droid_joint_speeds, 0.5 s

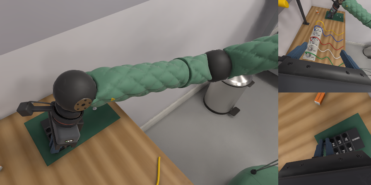R joints 55 10 -43 74 -142 83 9, 1002 20 25, 40 23 -89, 50 -87 0, 9. L joints -3 133 -15 136 39 4 -117, 602 372 260, 61 -47 -64, -68 -72 -11, 110. Torso joints 607. Camera 773 230 527, 3 -64 -76, -100 -8 3

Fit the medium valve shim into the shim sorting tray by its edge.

[0.00, 0.00, 0.00, 0.00, 0.00, 0.00, 0.00, 0.93, 0.00, 0.00, 0.00, 0.00, 0.00, 0.00, 0.00, 0.00, 0.000]
